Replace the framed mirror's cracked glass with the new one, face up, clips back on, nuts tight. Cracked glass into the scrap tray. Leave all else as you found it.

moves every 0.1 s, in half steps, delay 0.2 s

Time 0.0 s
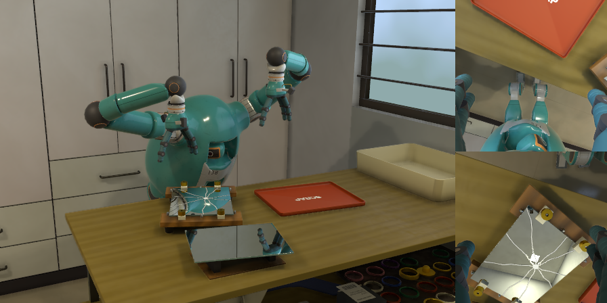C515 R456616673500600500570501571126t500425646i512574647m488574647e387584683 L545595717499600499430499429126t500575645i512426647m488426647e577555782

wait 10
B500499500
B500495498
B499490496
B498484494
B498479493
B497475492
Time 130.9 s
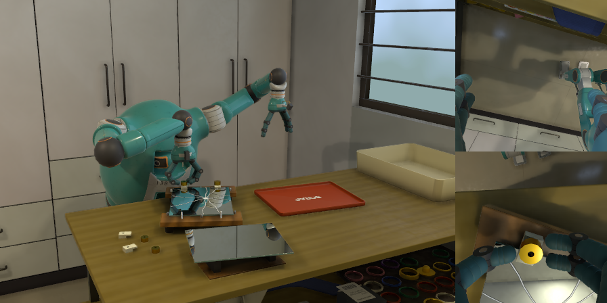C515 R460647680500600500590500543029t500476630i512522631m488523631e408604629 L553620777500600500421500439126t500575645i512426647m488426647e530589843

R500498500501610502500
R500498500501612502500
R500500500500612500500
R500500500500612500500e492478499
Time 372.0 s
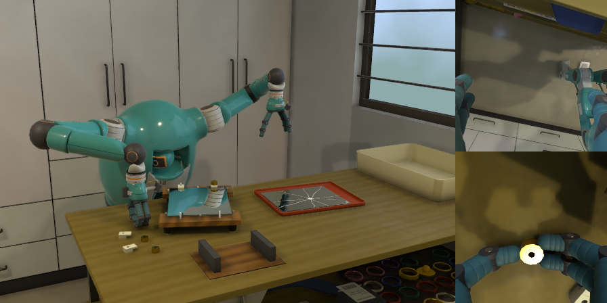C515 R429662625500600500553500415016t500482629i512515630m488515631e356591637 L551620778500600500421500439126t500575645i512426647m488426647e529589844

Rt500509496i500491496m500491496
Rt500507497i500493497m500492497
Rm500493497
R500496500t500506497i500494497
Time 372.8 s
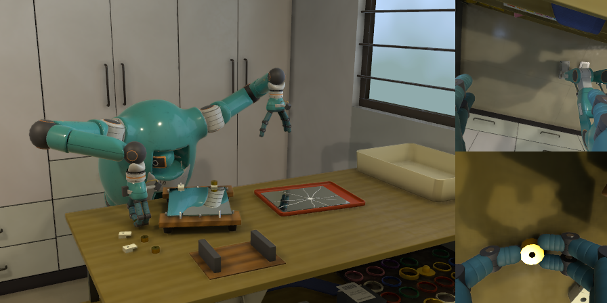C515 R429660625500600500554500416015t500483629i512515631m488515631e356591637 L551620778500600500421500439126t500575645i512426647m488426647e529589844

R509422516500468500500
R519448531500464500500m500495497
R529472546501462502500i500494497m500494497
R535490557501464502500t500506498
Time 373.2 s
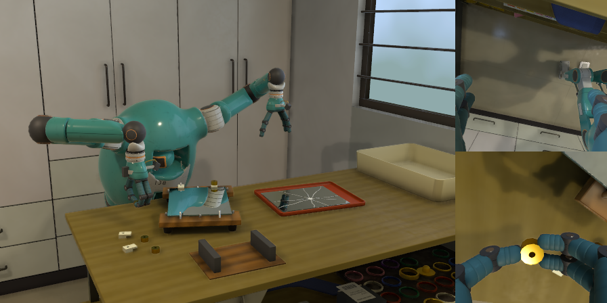C515 R429644626500600499567499426015t500482629i512515631m488515631e355587638 L551620778500600500421500439126t500575645i512426647m488426647e529589844

R538500562502462499500
R538500562502462499500t500505498i500495497e535494488
R538500562500462500500m500495497e542492488
R538500562500464500500e546496486
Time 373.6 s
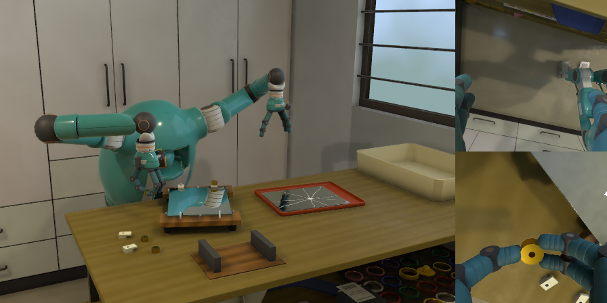C515 R436640637500600499585499447015t500482629i512515631m488515631e361587636 L551620778500600500421500439126t500575645i512426647m488426647e529589844

R538500562500462500500e551494488
R537500561502462499500
R538500562502462499500
R537500561501464502500
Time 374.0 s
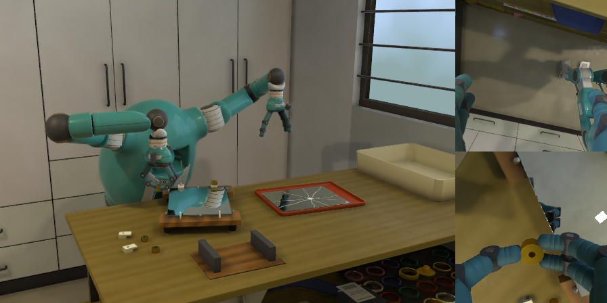C515 R444640651500600499596500473015t500482629i512515631m488515631e371585633 L551620778500600500421500439126t500575645i512426647m488426647e529589844

R538500562501464502500
R538500562502462499500
R535502557502462499500e561498500
R529506549500464500500e555496503
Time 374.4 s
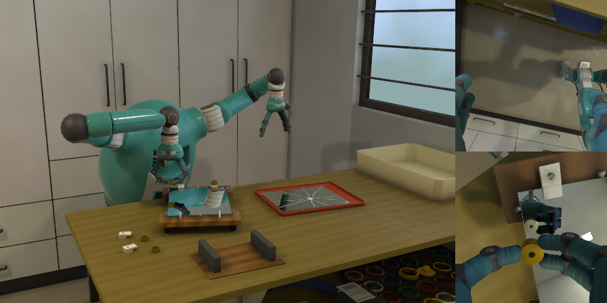C515 R452640664500600500600500501015t500482629i512515631m488515631e385585631 L551620778500600500421500439126t500575645i512426647m488426647e529589844

R519514534500478500500
R513520521
R506516510500498500500
hold
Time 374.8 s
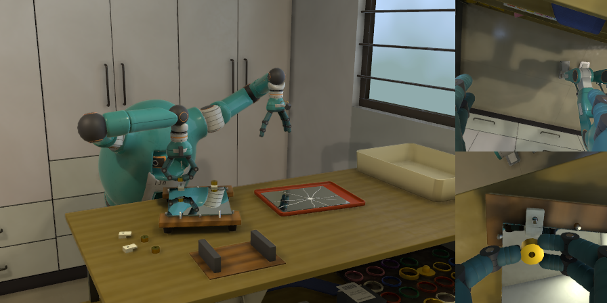C515 R458642674500600500597500525015t500482629i512515631m488515631e396585632 L551620778500600500421500439126t500575645i512426647m488426647e529589843

hold
hold
R496500511
R493502522
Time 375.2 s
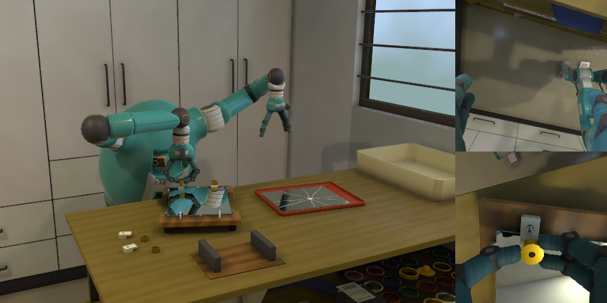C515 R459644676500600500597500526015t500482629i512515631m488515631e398586632 L551620778500600500421500439126t500575645i512426647m488426647e529589843

R493504522
R496506514
R498506507
R500508503
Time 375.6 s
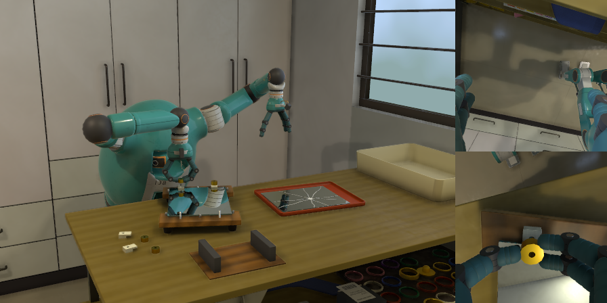C515 R457644679500600500597500525015t500482629i512515631m488515631e399586632 L551620778500600500421500439126t500575645i512426647m488426647e529589844

R500508500
R500508500
hold
hold
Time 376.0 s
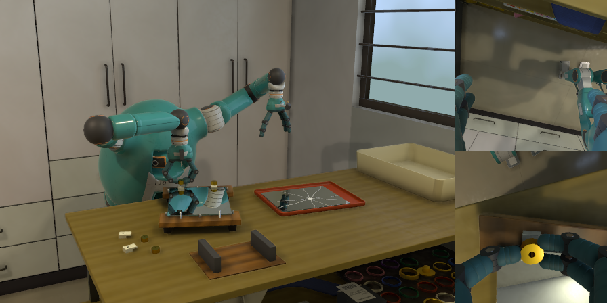C515 R457646680500600500597500525015t500482629i512515631m488515631e400587632 L551620778500600500421500439126t500575645i512426647m488426647e529589844

Rt500505498
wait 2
R500502500
R500504500500508500500
R500504500500546500500e496488501
R499504498500588500500t500506497m500494497
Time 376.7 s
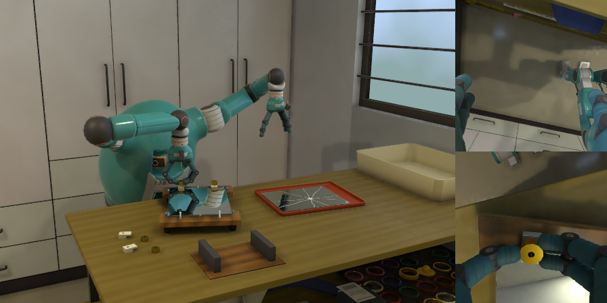C515 R457646680500600500597500525016t500482630i512514630m488515631e400587632 L551620778500600500421500439126t500575645i512426647m488426647e529589844

R497502500500608500500t500508496i500494497m500493497
R498502501501612502500t500509496i500493497e497484503
R498504501501612502500m500492496
R498504501500612500500
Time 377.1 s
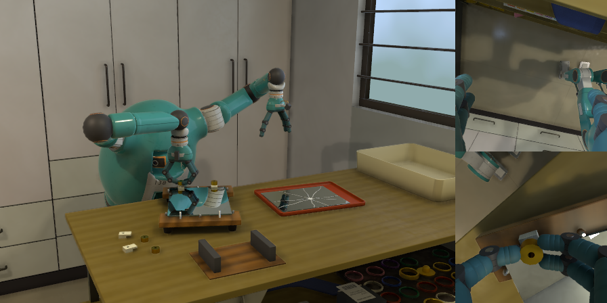C515 R457647680501600499596499473016t500482629i512514630m488515630e400585632 L551620778500600500421500439126t500575645i512426647m488426647e529589844

R498504501500614500500e500482506
R498502501503612500500
R498502501503612500500e498482507
R498504501501612502500
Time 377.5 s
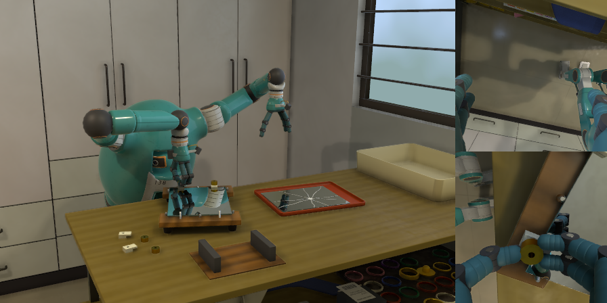C515 R457647680500600499545499411015t500482629i512515630m488515630e399581633 L551620778500600500421500439126t500575645i512426647m488426647e529589844

R500504503501612502500e501480507
R500502503501612502500
R500502503502612499500
R500504503502612499500e498484507
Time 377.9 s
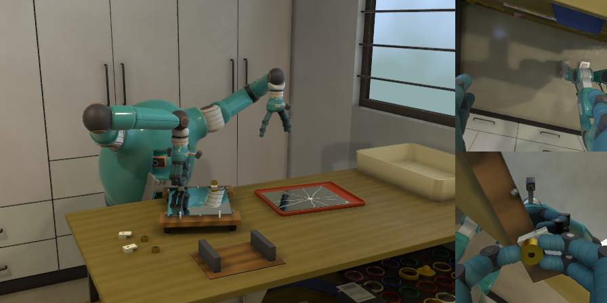C515 R457647680500600499464499407015t500482629i512515630m488515630e399577635 L551620778500600500421500439126t500575645i512426647m488426647e529589844

R500504503502612499500
R500502503503614500500
R501502502503612500500e499482508
R501502502500610500500
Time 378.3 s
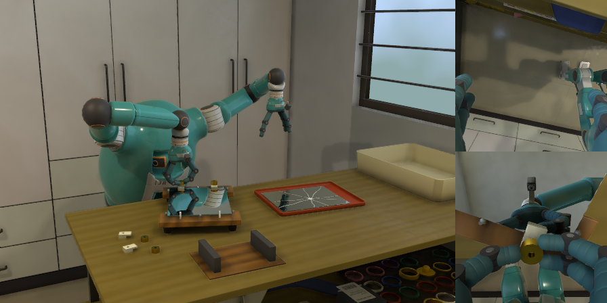C515 R457647680500600500407500463016t500482629i512515630m488515630e399574636 L551620778500600500421500439126t500575645i512426647m488426647e529589843

R501502502500612500500
R501502502502612499500e499484508
R503502500502614499500
R503502500500612500500e502478511
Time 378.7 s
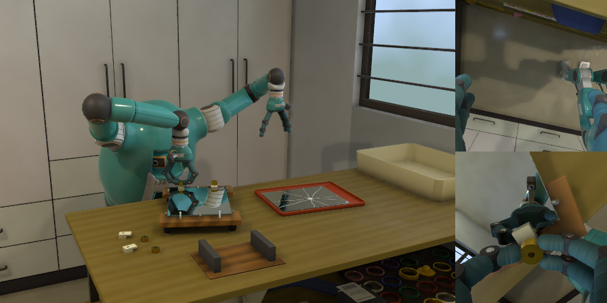C515 R457647680499600500410499543015t500482630i512515630m488515630e399570638 L551620778500600500421500439126t500575645i512426647m488426647e529589844

R503502500500612500500
R503502500500614500500e500476513
R502502499500612497500
R502502499499604498500t500506497i500494498m500495498
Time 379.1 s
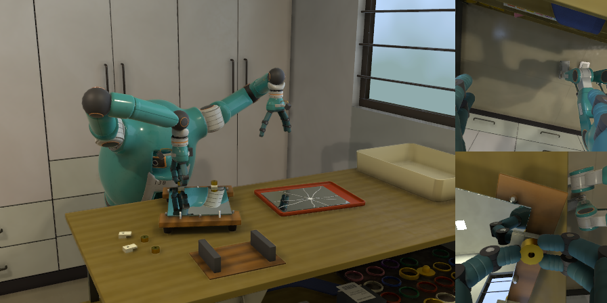C515 R457647680499600500471499596015t500482630i512515630m488515630e398566640 L551620778500600500421500439126t500575645i512426647m488426647e529589844

R503502497500566500500t500502499i500498499m500498499
R503502497500524500500t500499500i500501500m500501500
Rt500498500i500502500m500502500
Rt500497500i500503500m500504500
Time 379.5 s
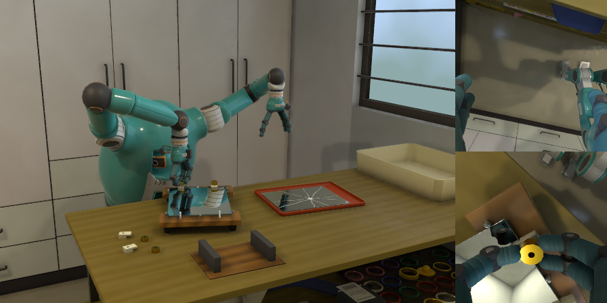C515 R457647680500600500539500592016t500482630i512515630m488515630e398562642 L551620778500600500421500439126t500575645i512426647m488426647e529589844

Rt500495500i500504500m500505500
R500500500500500500500i500507500m500505500
Ri500505500m500504500
Rt500499500
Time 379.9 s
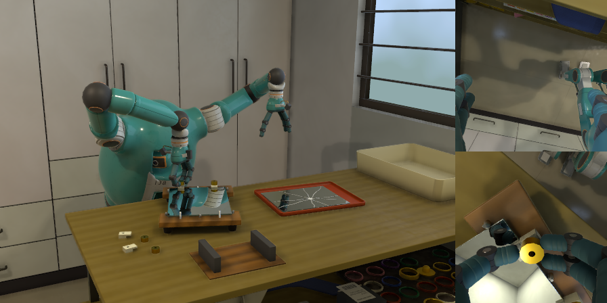C515 R457647680500600500541500591022t500479630i512518630m488519631e398562642 L551620778500600500421500439126t500575645i512426647m488426647e529589844

hold
hold
hold
R500500500500454500500e502502499
R500500500500408500500
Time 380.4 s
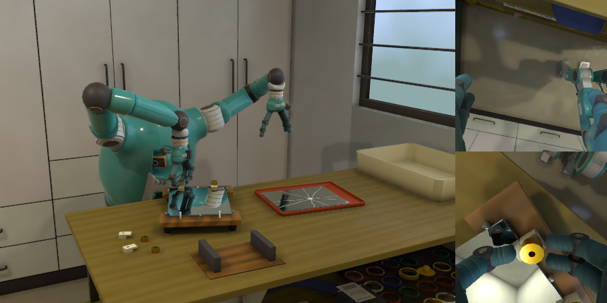C515 R457647680500600500541500591029t500476630i512523630m488522631e398562642 L551620778500600500421500439126t500575645i512426647m488426647e529589844

R500500500498390501500
R500500500498388501500
R500500503500388500500e499518490
R498500501500388500500
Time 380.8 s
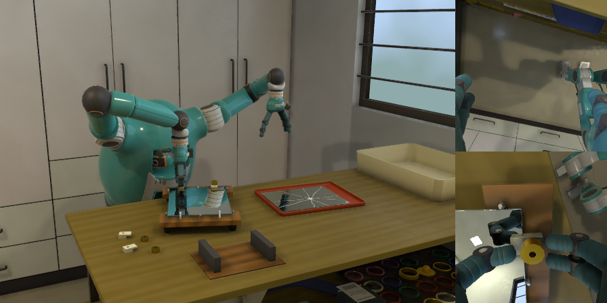C515 R457647680500600500479500598029t500476630i512523630m488522631e398565640 L551620778500600500421500439126t500575645i512426647m488426647e529589844

R498500501499388498500
R500500500499388498500e498516491
R500500500500388500500
R500498500498388501500
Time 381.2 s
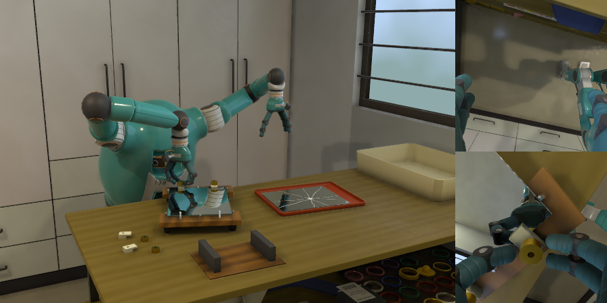C515 R457647680500600500414500551029t500476630i512523630m488522631e398570638 L551620778500600500421500439126t500575645i512426647m488426647e529589844

R500500500497390500500e502516493
R500500500500388500500
R498500501500388500500
R500500500500388500500e502516493
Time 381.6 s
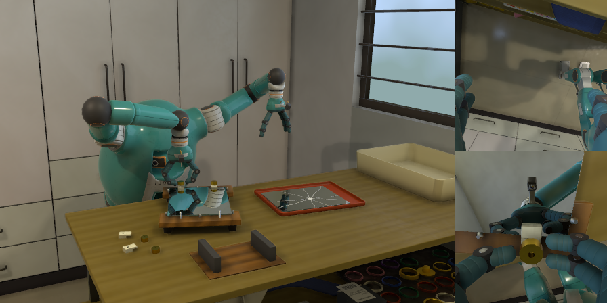C515 R457647680500600500405500470029t500476630i512523630m488522631e398573636 L551620778500600500421500439126t500575645i512426647m488426647e529589844

R500500500500390500500
R501500502499390498500e502512496
R498500501499388498500
R498498501498388501500
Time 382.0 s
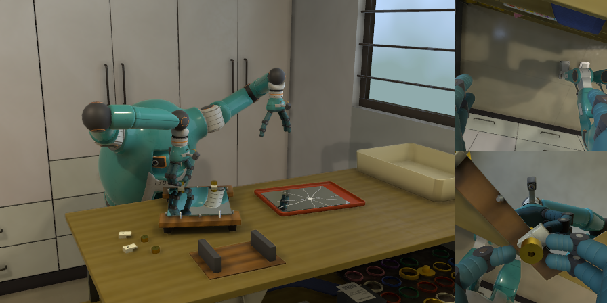C515 R457647680500600500457500410029t500476630i512523630m488522631e399577635 L551620778500600500421500439126t500575645i512426647m488426647e529589844

R500500500498386501500e503514495
R500500500500386500500
R498500501500388500500
R498500501500390500500e502514496
